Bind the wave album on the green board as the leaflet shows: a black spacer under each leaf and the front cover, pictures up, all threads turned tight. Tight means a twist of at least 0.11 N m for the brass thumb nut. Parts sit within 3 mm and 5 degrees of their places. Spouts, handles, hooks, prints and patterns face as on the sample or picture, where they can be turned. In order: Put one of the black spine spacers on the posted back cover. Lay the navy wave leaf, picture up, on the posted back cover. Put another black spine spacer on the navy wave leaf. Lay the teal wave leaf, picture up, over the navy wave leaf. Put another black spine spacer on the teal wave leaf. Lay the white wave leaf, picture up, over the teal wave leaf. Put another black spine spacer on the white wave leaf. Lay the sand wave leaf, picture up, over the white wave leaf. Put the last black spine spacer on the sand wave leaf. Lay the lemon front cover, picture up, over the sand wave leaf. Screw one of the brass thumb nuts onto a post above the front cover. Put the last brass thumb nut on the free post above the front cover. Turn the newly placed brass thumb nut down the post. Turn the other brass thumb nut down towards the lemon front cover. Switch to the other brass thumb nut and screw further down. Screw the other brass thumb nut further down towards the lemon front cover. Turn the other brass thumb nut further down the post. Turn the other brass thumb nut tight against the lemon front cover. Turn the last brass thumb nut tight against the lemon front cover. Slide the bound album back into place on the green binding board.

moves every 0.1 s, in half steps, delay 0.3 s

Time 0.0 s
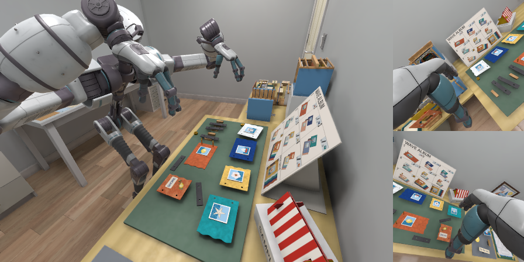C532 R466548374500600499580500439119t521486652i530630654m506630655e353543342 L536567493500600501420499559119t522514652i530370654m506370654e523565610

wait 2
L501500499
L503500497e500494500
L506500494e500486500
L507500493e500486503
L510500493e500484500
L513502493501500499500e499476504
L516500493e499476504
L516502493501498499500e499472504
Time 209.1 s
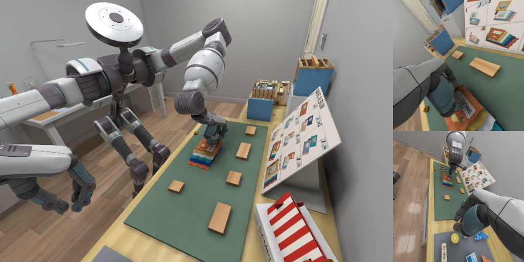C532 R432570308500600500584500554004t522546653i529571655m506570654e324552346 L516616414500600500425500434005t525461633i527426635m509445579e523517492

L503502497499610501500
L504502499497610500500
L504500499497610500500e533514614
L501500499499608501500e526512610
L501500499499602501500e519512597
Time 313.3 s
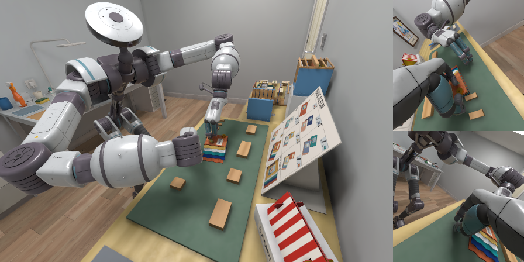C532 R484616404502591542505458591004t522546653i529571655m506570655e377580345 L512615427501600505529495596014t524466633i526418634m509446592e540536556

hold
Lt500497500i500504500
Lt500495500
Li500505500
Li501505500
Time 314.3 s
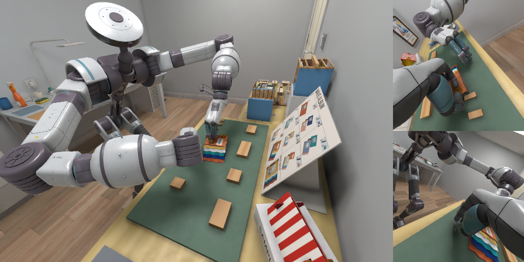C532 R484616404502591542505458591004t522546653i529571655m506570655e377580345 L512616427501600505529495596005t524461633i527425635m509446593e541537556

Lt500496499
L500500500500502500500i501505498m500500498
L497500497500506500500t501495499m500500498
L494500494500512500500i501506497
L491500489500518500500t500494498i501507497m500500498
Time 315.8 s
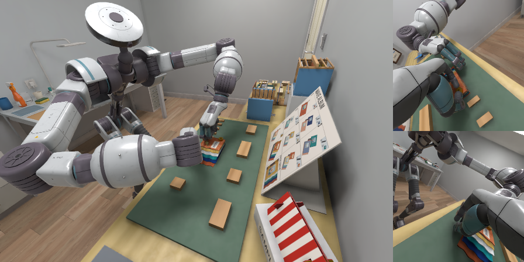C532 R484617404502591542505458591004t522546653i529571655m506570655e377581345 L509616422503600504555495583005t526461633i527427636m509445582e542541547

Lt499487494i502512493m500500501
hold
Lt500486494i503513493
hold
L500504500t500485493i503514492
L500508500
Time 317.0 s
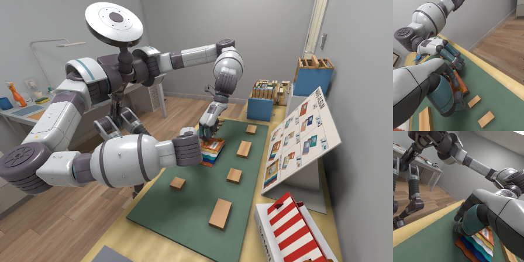C532 R484616404502591542505458591004t522546653i529571655m506570655e377580345 L509616421503600504558495581005t527461633i530427636m509445583e542542546

L500510503503540500500
Rm500499499 L500510503501538499500t499480490i495517490m500500499
L501510501500530500500
L503508500500520500500t501479489i496519488
hold
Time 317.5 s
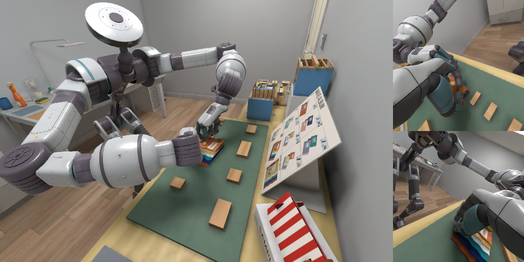C532 R484616405502591542505458591004t522546653i529571655m506571655e377581344 L508616421504600503579495562004t527461633i536428636m509445581e542546541

Lt505478488i503521487m500500499
hold
hold
hold
Lt506477488m500499499
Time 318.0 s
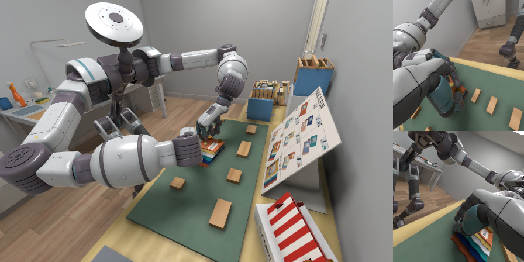C532 R484616404502591542505458591004t522546653i529571655m506570654e377581344 L508616421505600503585495552005t523461633i530427636m509445580e542548538

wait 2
Lt503488495i501511494
L501506499t499500500i500501500m500501501
L501502499t500501500i500499500
L503496497t500501500
L503490500t500502500i500498500
L500486500i500498500
L500486500t501505500i499493500m500501504
L500488500t501507500i498491500m500500507
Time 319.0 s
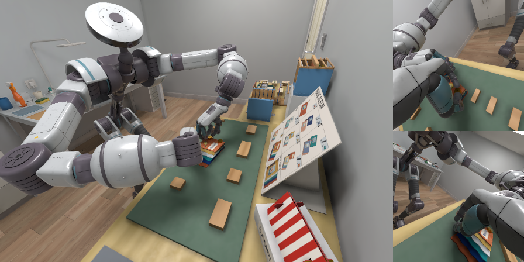C532 R484617404502591542505458591004t522546653i529571655m506570654e377581344 L508616421505600503585495552007t522462633i528426636m509445580e542548538

Lt502509501i498490499m500501509
L500498500t501505500i498492499m500500507
Rm500501501 Lt501501500i498494499m500500506
Li498495500
L499500499500496500500t500498500i499500500m500500503
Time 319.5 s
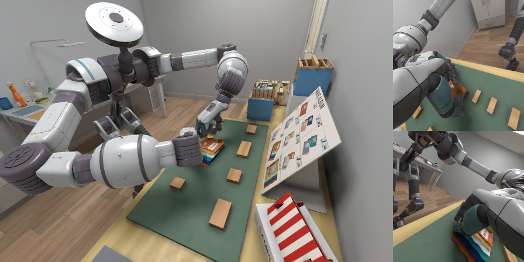C532 R484617404503591542505458591003t522546653i529571655m506569654e377581344 L508613422504600503585495552020t524471634i526416635m509446588e542547539

L500500497500478500500i499500500e500484517
Rm500502500 L501500499500458500500t501496499i501504499m500500499
L503500500500438500500t500499499i500501500m499500500e497462542
L503500500499426501500t500499499i500502500
L503498500496422501500t500502501i500499501m500500501
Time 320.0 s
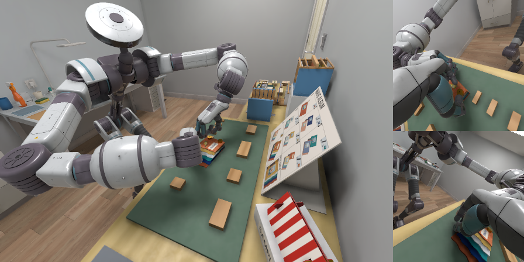C532 R484617404503590542505457590004t522546653i529571655m506569655e376581344 L508613421504600503580496560020t524470634i525414635m509446593e542547540

Rm500499500 L503500500496428501500t500500501i500501500e490444535
L503500500497434500500t500495499i501505499m500500497
L503498500497438500500t500499500i500501500m500499500
L501500501496438499500m500500501e499500513
L501500501496436499500e509546511
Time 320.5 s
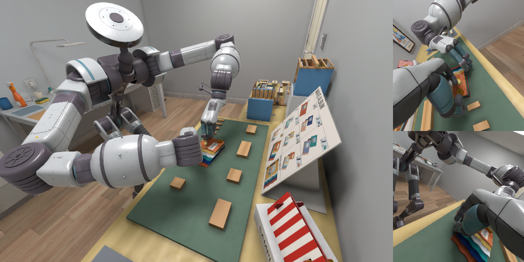C532 R484616404502591542505458591004t522546653i529571655m506571655e377581344 L509613421500600503531497595018t524469634i525416635m508446593e541536550

Re500500500 L503502503496432499500e513574504
L504498501496426499500e513588490
L503500503497414497500e511592466
L501498501497408497500
L500498500496418496500
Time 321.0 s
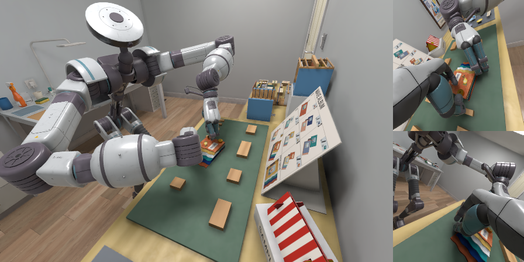C532 R484616404502591542505458591004t522546653i529571655m506570655e377580344 L509613422499600501475499597017t524468633i526416635m508446593e541538553

L500500500499438496500
L500500500501466496500
L500500500
hold
hold
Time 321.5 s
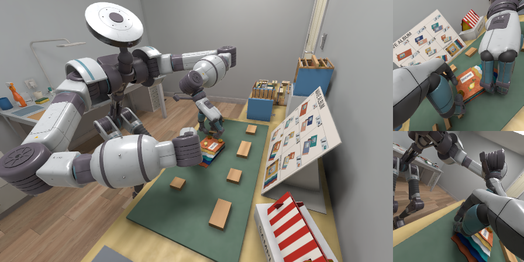C532 R484617404502591542505458591004t522546653i529571655m506570655e377581345 L510613422500600498421502561017t524468633i526416635m508446593e542550542

hold
L499502501500500500500
L497506503t500499500
L496512507t500496499i500503499m500500498
L497514506t500499500i500501500m500500499
L497514503t500498500i500502500
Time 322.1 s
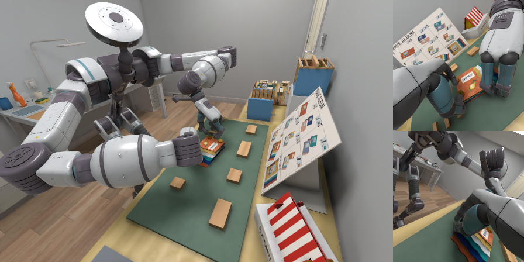C532 R484616404502591542505458591004t522546653i529571655m506570655e377581345 L510613422502600499420502560017t524468633i526416635m508446593e542550539

L500510500t501495498i501505498m500500498
L500508500t500501500i500500501m500500501
Lt500498499i500503499m500500499
Lt499502501i499498501m500500502
Lt500501501
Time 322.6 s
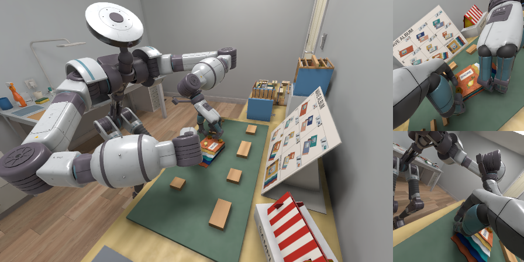C532 R484617404502591542505458591004t522546653i529571655m506570655e377581345 L509616423502600499420502560012t524465633i526419634m508446592e542552539

hold
Lt500499500i500501500
Lt500495500i501504500
hold
Li500504500
Li500504500
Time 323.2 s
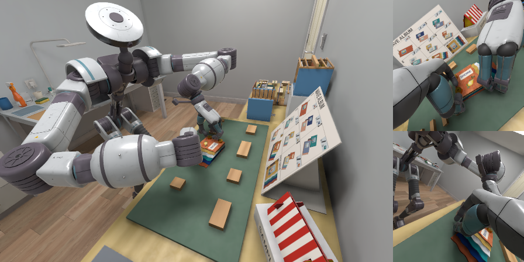C532 R484617404502591542505458591004t522546653i529571655m506570655e377581345 L509616423502600499420502560012t524464633i526419635m508446593e542553539

Lt500504500i500504500
Li501504500
Lt500501500i500501500
L499500499t501493498i501504498m500500498
Lt501485494i502510494m500501496
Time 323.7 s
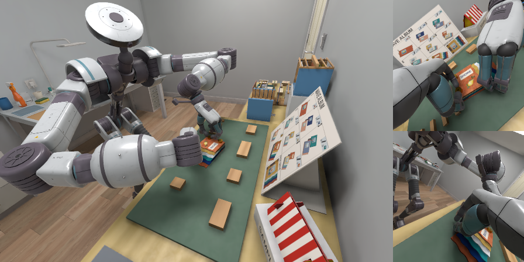C532 R484616404502591542505458591004t522546653i529571655m506570655e377581344 L509616423502600499420502560006t524462633i527425635m509446593e542553539

Lt502480491i503517490
L500500500t502479490i504519489m500500496
Lt502478489i504520488m500500496
L500504500t502478489m500500496
L500506500i504521488m500500496
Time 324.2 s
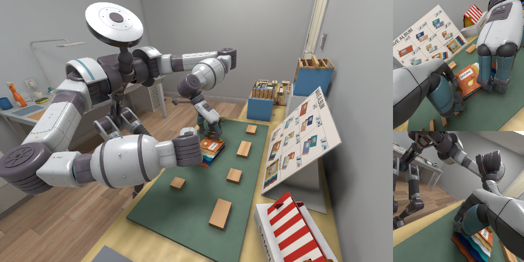C532 R484616404502591542505458591004t522546653i529571655m506570655e377581344 L509616423502600499420502560004t524461633i527426635m509447589e542553539

L500510500m500500496
L500512500500502500500
L499512499501508501500i503521487m500500496e501498507
L500512497501516501500e501498516
L501512499501528501500e502500530
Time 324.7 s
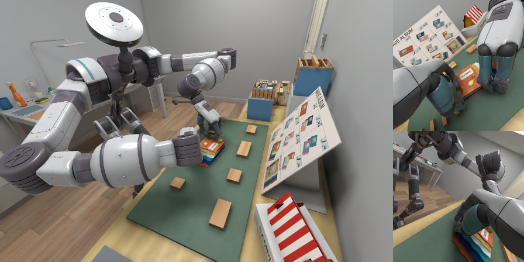C532 R484616405502591542505458591004t522546653i529571655m506570655e377580345 L509616423502600499420502560004t526460634i528426636m509446583e542553539

L501512499500536500500m500498499e502504538
L501512499501542499500e500504537
L501512499501542499500e500504537
L500512497500536500500e500504531
L500512497499526501500
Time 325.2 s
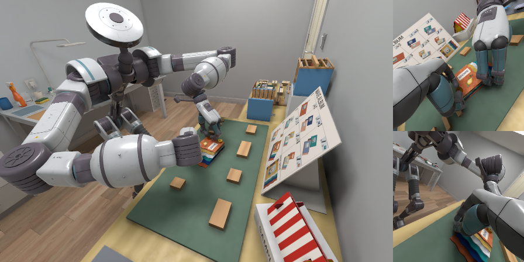C532 R484616405502591542505458591004t522546653i529571655m506570655e377581344 L509616423501600498434502575004t527460633i527426635m509445579e543552545

Rt499499500
L499512499501508501500
hold
Rt498498500
hold
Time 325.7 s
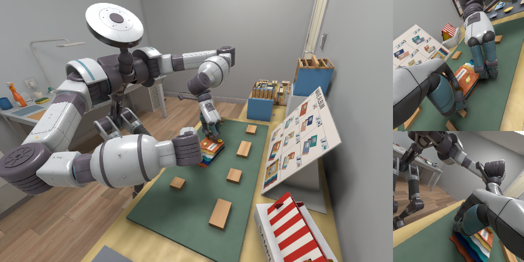C532 R484616405502591542505458591003t522547653i529571655m506570655e377581344 L509616422501600498451502587005t528460633i527426635m509444579e542552551

hold
Rt497498500
hold
Lt497478488
Rt497498501
hold
hold
Rt497497500
hold
Rt496497500
Lt496478488
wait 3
Rt496497501
hold
hold
L500510500t498482491i504519490
L499508501t498492496i502508496
L499502501t500501500i500500501
L497496500i500499500
L499490499i500499500
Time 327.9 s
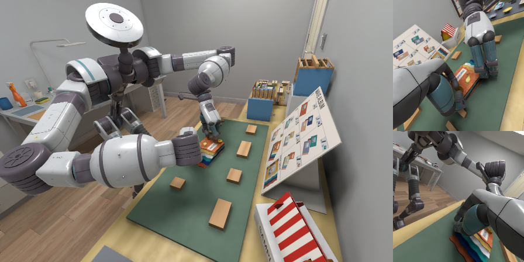C532 R484616405502591542505458591004t521546654i529571655m506570655e376581344 L509616422501600498452502588005t528460634i527426635m509444579e542552551

L500486500t500502500i500498500
Rt499499500 L501486501t500503500i500497500m500500501
Rt500500499 L500488500t498506500i499493500m500501506
Rt501500500 Lt498508500i499491500m500500507
Rt502501500 L501498499t497508501i498491499m500500507
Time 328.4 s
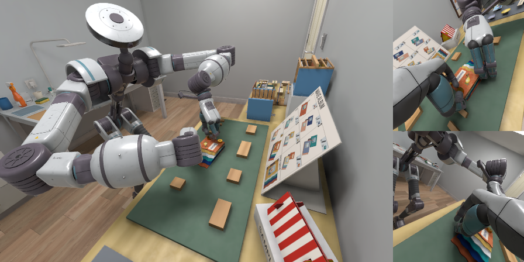C532 R484616404502591542505458591006t519544654i529571655m506570655e377581344 L509614422500600499453501588007t528461633i527424636m509444579e542551551

Rt502501500 Lt498504500m500500507
Rt502502500 Li500497500m500501506
Lt499497499i500502500m500501505
L506500494500504500500m500500502
L515500487500510500500t500499500i500501500m500500501
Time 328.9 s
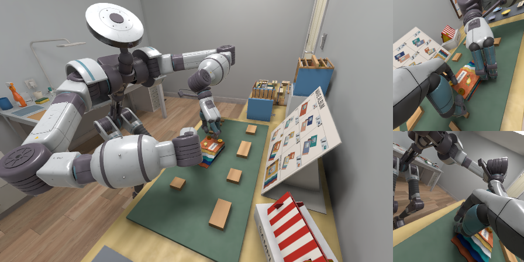C532 R484616404502591542505458591005t520545653i529571655m506570655e377581344 L509613422500600499453501588021t525470634i525413635m509445589e542550551

L527500479500516500500t500499499i500502499
L532500473500522500500t501495498i501506498m500500497e500496500
L535500470500524500500t500501500i500500501m500500501e500494497
L535500470499524499500t500498500i500503500m500500499e500494497
L528500477500520500500t500502501i500497501m500500502
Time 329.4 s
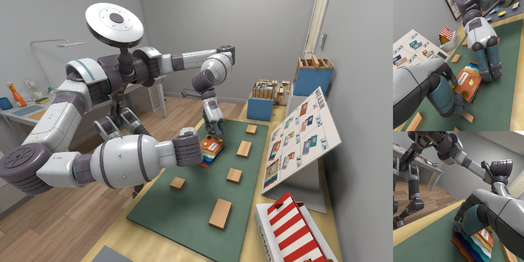C532 R484616404502591542505458591004t521546653i529571655m506570655e377581344 L513613419500600499460501592017t524468633i526416635m509446593e542550551

L521500484500514500500t500501501
L511500491499508501500m500500501
hold
hold
hold
